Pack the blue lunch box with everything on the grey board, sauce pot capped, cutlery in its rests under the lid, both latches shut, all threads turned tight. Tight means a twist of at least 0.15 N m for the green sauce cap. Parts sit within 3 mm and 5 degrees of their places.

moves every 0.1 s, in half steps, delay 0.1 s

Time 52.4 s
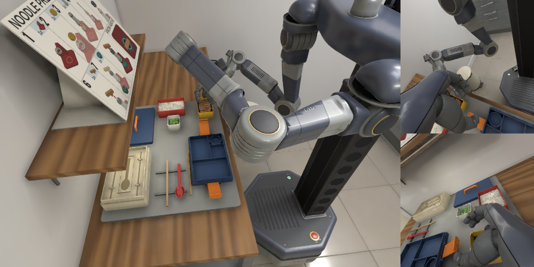C546 R501658453483544412403506522058t515511624i524583625m506584626r490541566l478539560e590672453 L510622408508599494443500418046t515483625i524422626m506422625r490460566l478461559e527588329

R504482600515532492500 L511482471494466487500t500502500i500498500m500498500e518486462
R509482599513534492500 L511482471494466487500t500510500i500490500m500490500e520486463
R513484597511534492500e490500535 L511482471494468487500t500503500i500498500m500497500
R519486594509534491500 L511480471496468485500t500511500i500490500m500490500
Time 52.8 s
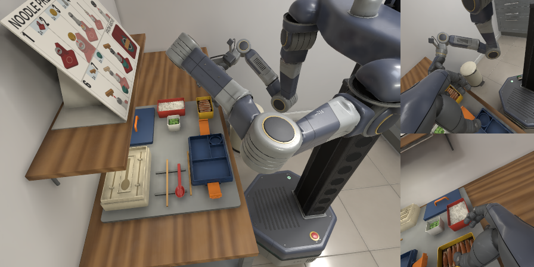C546 R501655476465555424412508546058t515511624i524583625m506584626r490541566l478539560e589672463 L512618402520598492465500406061t515491625i524415626m506415626r490460566l478461559e531585320

R524490591509534491500 L511480471498468486500t500511500i500490500m500490500
R530494592507534491500 L511482469498468486500
R534498591506534491500 L511482469498468486500
R539502587506534491500 L511482471500466486500e533492461
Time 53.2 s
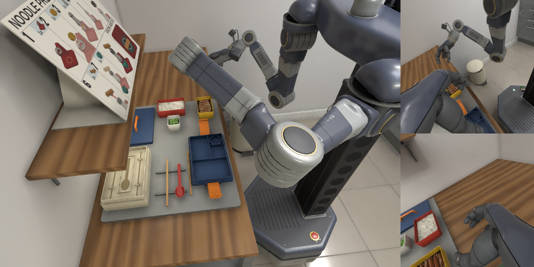C546 R505653498451563439427510568058t515511624i524583625m506584626r490541566l478539560e587672468 L515614396533594497490500401086t515504625i524403626m506403626r490460566l478461559e536584311

R543506586506534491500e491500507 L513482470500466486500e537490459
R550510583504534490500e490500500 L513482468500468486500e539492460
R552516579504534490500 L511482469502468486500e540494462
R558520578504536490500 L511482469504468486500
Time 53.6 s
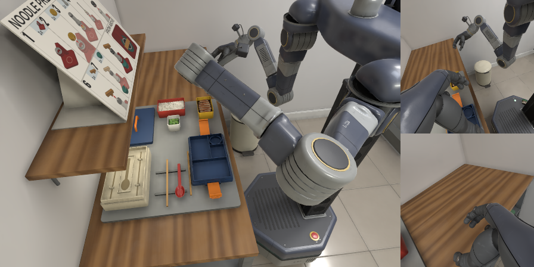C546 R514655518442568455448512585058t515511624i524583625m506584626r490541566l478539560e586671470 L517610389543590506515500401088t515505625i524402626m506402626r490460566l478461559e545582302

R563522575502536490500e495500495 L513482470504468486500e540514462
R568526572502536490500 L513482470504468486500e540524464
R568530568501534492500 L511482469506468487500
R573530564499534492500 L511482467508468487500
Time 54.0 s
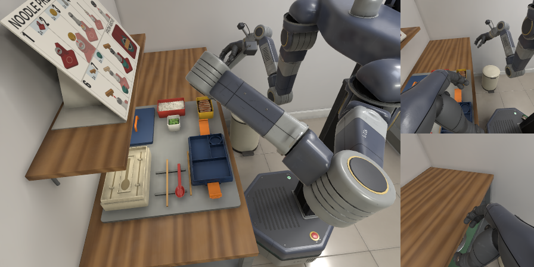C546 R527660536437573473474513596058t515511624i524583625m506584626r490541566l478539560e586672470 L520606383548585521539500408088t515505625i524402626m506402626r490460566l478461559e554585294

R578532559498536489500e493500491 L513482468508468487500
R583532554500536490500e490500488 L515482470508466487500
R584532548497534491500e493500491 L515482470508466487500e557516473
R586530544497536491500e499500496 L513484468510468489500e554530476
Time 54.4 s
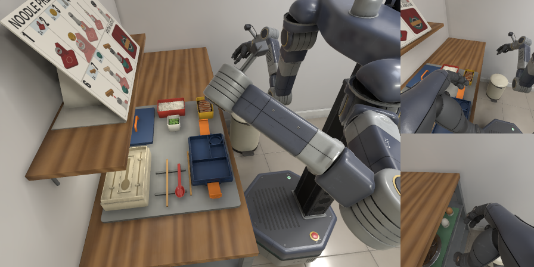C546 R544667550437577489501515599058t515511624i524583625m506584626r490541566l478539560e585672468 L522602377549578538562500421088t515505625i524402626m506402626r490460566l478461559e567586286

R589530540497536491500e496500497 L513484468512468490500e558524479
R592528533495536491500e494500501 L515482468512468490500
R593524529493534491500 L515482470511468492500
R594522523493534491500 L517482470511468494500
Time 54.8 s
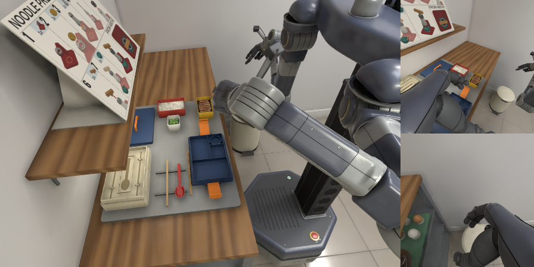C546 R564674559441581503529517594058t515511624i524583625m506584626r490541566l478539560e584672467 L524598371543570556579500439088t515505625i524402626m506402626r490460566l478461559e581591281

R594522517493534493500 L517482470511468494500
R596524509493536493500 L515484470513468492500e565522496
R595526503491536493500 L515484472513470494500e561532498
R594528497491534493500e491498507 L514486476511474496500e550526502
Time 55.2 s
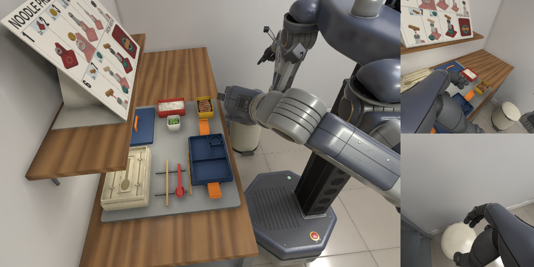C546 R585679563448584513554520582058t515511624i524583625m506584626r490541566l478539560e584672469 L527594365530562572592500461088t515505625i524402626m506402626r490460566l478461559e597594279

R594528493489534490500e488498510 L511490483509482497500e534524503
R591532486487532492500 L505496493504490499500e514516502
R592530480487534492500 L502498498e504506501
R590534472487534492500e495498505
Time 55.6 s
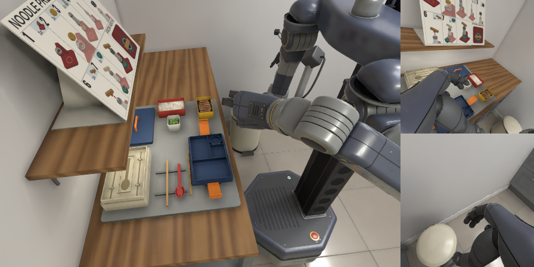C546 R606686562457588519574522564058t515511624i524583625m506584626r490541566l478539560e583671471 L528592361520557580597500475088t515505625i524402626m506402626r490460566l478461559e605599280

R587534465487532494500e493498507
R583538461485532494500e497500506
R582538456483532493500e494498509
R577538449483532493500e495498507
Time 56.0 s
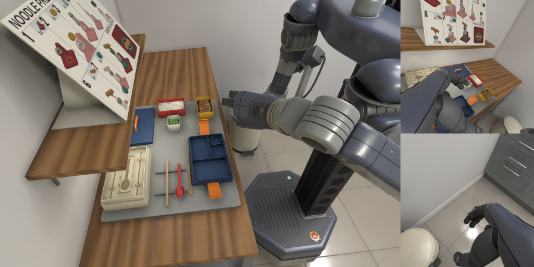C546 R626694554467592519588524540058t515511624i524583625m506584626r490541566l478539560e582671472 L529592361520557580597500475088t515505625i524402626m506402626r490460566l478461559e605599280

R572538443483530493500e499498506
R569542436481530495500e497498508
R563542433479530495500e496498510
R558542428479528495500e501500504
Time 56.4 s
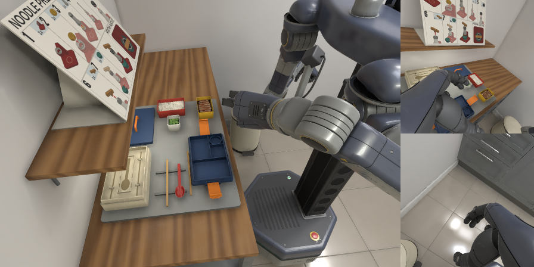C546 R642703541474596513596524515058t515511624i524583625m506584626r490541566l478539560e581671474 L529592361520557579597500475088t515505625i524402626m506402626r490460566l478461559e604599280

R553542423478528497500e501500504
R547542418476528496500e499498508
R540542417474526498500e499498508
R534540414474526498500e496496510
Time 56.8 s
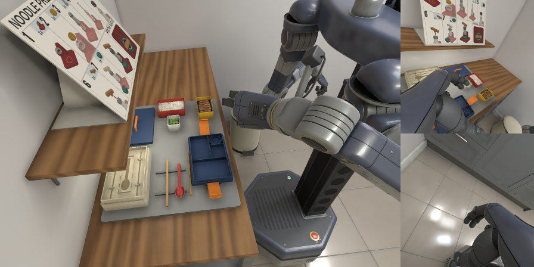C546 R654712524478598501597522490058t515511624i524583625m506584626r490541566l478539560e581670475 L529592361520557579597500475088t515505625i524402626m506402626r490460566l478461559e604599280

R528540411472524498500e499498508
R520540410472522500500e502500500
R513540405469522501500e501498506
R507538404469520501500e499498504
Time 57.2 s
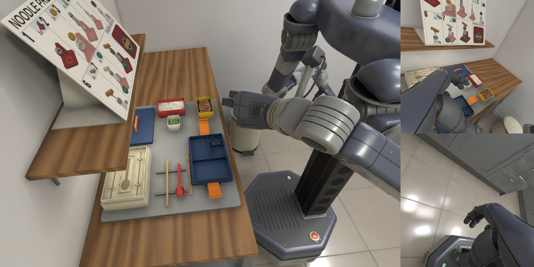C546 R660721503478596485593517468058t515511624i524583625m506584626r490541566l478539560e581670477 L529592361520557579597500475088t515505625i524402626m506402626r490460566l478461559e604599280

R501536405469518503500e502502498
R495536404467518505500e502500502
R488534407467516505500e502500502
R482530408467512507500e503502492
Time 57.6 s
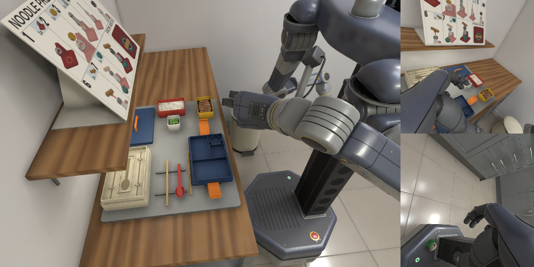C546 R660729481472590467587509451058t515511624i524583625m506584626r490541566l478539560e581670477 L529592361520557580597500475088t515505625i524402626m506402626r490460566l478461559e604599280

R478528411468510507500e503502494
R480522434475508506500e499498504
R486514459483504505500e501498504
R493506481491502503500
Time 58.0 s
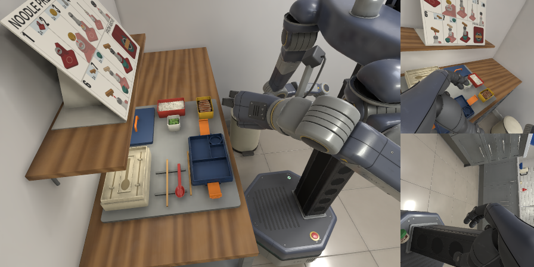C546 R656735462464579450582501443058t515511624i524583625m506584626r490541566l478539560e581670477 L529592361520557580597500475088t515505625i524402626m506402626r490460566l478461559e604599280

hold
hold
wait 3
R500502502 L499500504
hold
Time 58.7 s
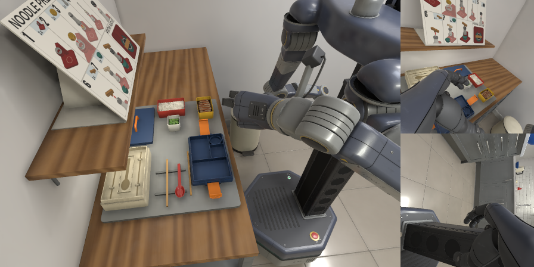C546 R655735459463577447582500442058t515511624i524583625m506584626r490541566l478539560e581670477 L529592361520557580597500475088t515505625i524402626m506402626r490460566l478461559e604599280

hold
hold
Rt500499500i500501501m500499500
Rt500494501i498507502m499488496
Rt500486501i495515501m499470480
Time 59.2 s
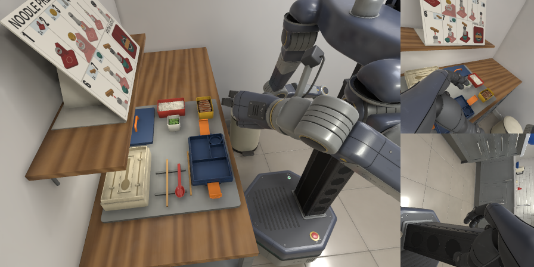C546 R654735459463577448582500442058t515510624i524584625m506583625r490541566l478539560e581670477 L528592361520557580597500475088t515505625i524402626m506402626r490460566l478461559e604599280

Rt500481499i494516499m500464462
Rt500483498i494515497m501473458
hold
hold
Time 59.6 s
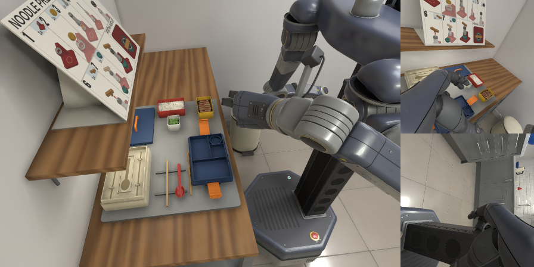C546 R654735459463577448582500442069t515490624i517604625m506545585r490541566l478539560e581670477 L528592361520557580597500475088t515505625i524402626m506402626r490460566l478461559e604599280

Ri499501500m500499494
Rm500500496
R500502502
R500508502e500508502 L500508500e500508500
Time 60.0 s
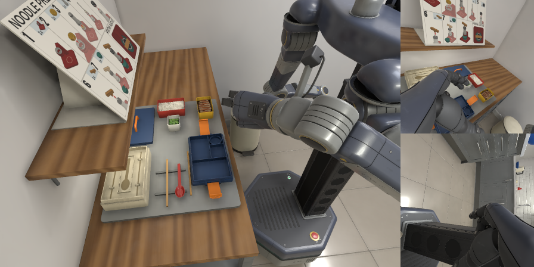C546 R654736459463577448582500442071t515488623i515604624m506543575r490541566l478539560e581670477 L528592361520557580597500475088t515505625i524402626m506402626r490460566l478461559e604599280

R502518500e500518502 L500518500e500518500
R502526500e500528500 L502524500e500526500
R500532502e500536500 L502532502e500534500
R500540502e500540500 L502540502e500540500
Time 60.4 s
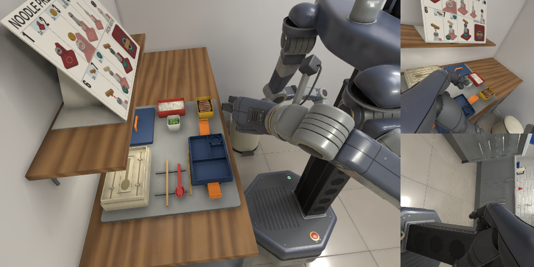C546 R654740459463577448582500442071t515488623i515604624m506543575r490541566l478539560e582673477 L528596361520557580597500475088t515505625i524402626m506402626r490460566l478461559e604603280

R502548500e502540502 L500546502e500546500
R502552500e503540505 L500550500e502548500
R500546500e502540502 L502546500e500544500
R500540500e500540498 L502540502e500540500
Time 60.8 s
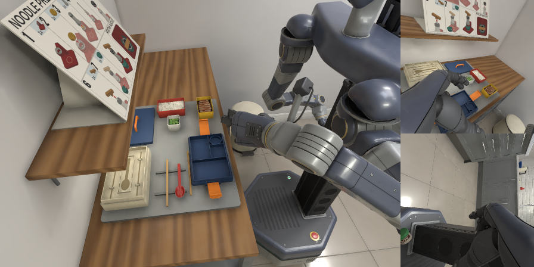C546 R654751460463577448582500442071t515488623i515604624m506543575r490541566l478539560e582682478 L528607361521557580597500475088t515505625i524402626m506402626r490460566l478461559e604613280

R500540500e500540498 L502538502e500538500
R500542500e500540500 L502540502e500540500
R500538502e500540500 L502538500e500538500
R500538502e500540500 L500538500e500540500
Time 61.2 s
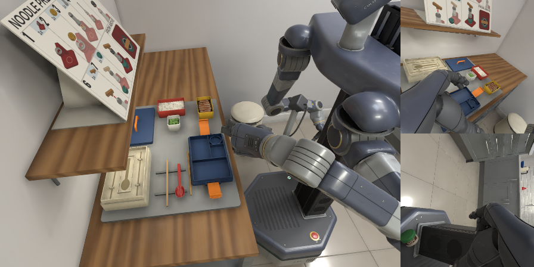C546 R654760459463577448582500442071t515488623i515604624m506543575r490541566l478539560e582691477 L528616361521557580597500475088t515505625i524402626m506402626r490460566l478461559e605622280

R502538500e500540500 L500538500e498538500
R502542500e500540500 L502540502e500540500
R500540500e500540500 L502538502e500540500
R500538500e500540500 L500536500e500538500
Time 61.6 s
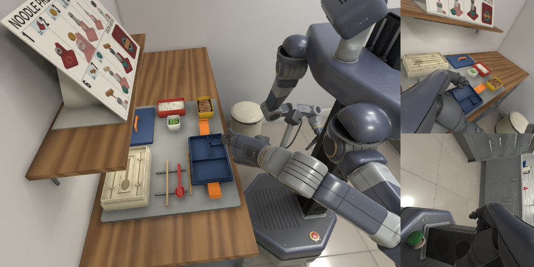C546 R654769460463577448582500442071t515488623i515604624m506543575r490541566l478539560e582700477 L528625361521557580597500475088t515505625i524402626m506402626r490460566l478461559e605631280

R500540500e500540500 L500540500e500540500
R500540500e500540500 L502540502e500540500
R500540502e500540500 L502540502e500540500
R502538500e500540500 L502536500e500538500
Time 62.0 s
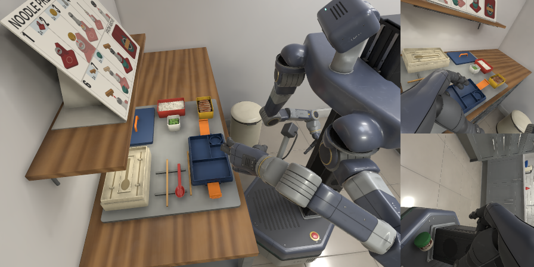C546 R654778459463577448582500442071t515488623i515604624m506543575r490541566l478539560e582709477 L528634361520557580597500475088t515505625i524402626m506402626r490460566l478461559e605640280

R502540500e500540500 L500538500e500540500
R500540500e500540500 L500538500e498540500
R500538502e500540500 L502538502e500540500
R500540500e500540500 L502540502e500540500
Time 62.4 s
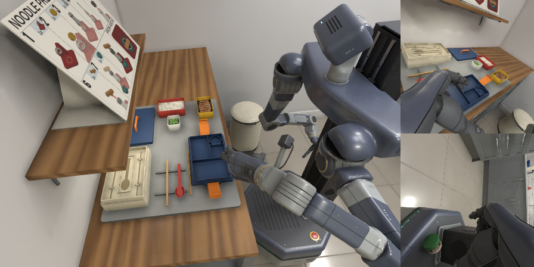C546 R654786460463577448582500442071t515488623i515604624m506543575r490541566l478539560e582718478 L528643361520557580597500475088t515505625i524402626m506402626r490460566l478461559e604648280

R500540500e500540500 L500540502e500540500
R500538500e500540500 L500538500e500538500
R502540500e500540500 L502538500e500538500
R500540500e500542500 L502538500e500540500
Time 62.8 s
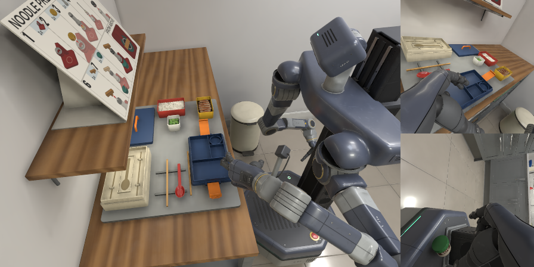C546 R654795459463577448582500442071t515488623i515604624m506543575r490541566l478539560e582727478 L528651361521557580597500475088t515505625i524402626m506402626r490460566l478461559e604657280

R500536502e498542498 L502534502e498538500
R500528500e497542495 L500528502e496530499
R500520500e499528496 L500520500e498520500
R500510500e500512498 Le500510500
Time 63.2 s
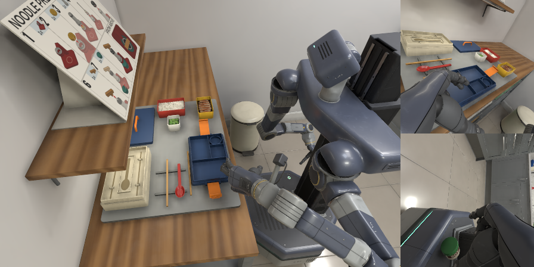C546 R654802459463577448582500442071t515488623i515604624m506543575r490541566l478539560e581736477 L528659361520557579597500475088t515505625i524402626m506402626r490460566l478461559e604665280

hold
hold
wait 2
R497508495498502502500t500502500i500499500
R492516489t500508502i500492502m500500498r500500499l501500499
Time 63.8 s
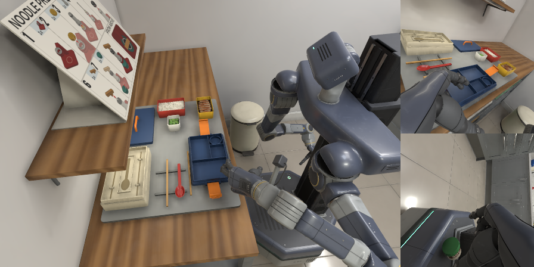C546 R654803459463576447582500442071t515488623i515604624m506543575r490541566l478539560e581737477 L528659361520557579597500475088t515505625i524402626m506402626r490460566l478461559e604666280

R488518484497504504500i500497501m500500499r500499500l501500500
R489518482495506503500t500507502i500499500
R489520482495506503500t500514502i500493501m500500499r500500499l500500499
R489520482495504503500t500506499i500497499m500500501r500500501l500500501
